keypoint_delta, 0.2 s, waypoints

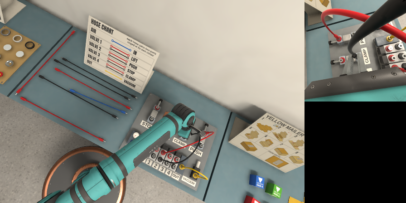R 341 814 96, 48 85 -24, -45 0 -89, 13. Base. Camera 961, 16 94 31, 99 -17 0

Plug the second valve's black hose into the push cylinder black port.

R558507466497498487509498511 B500500500
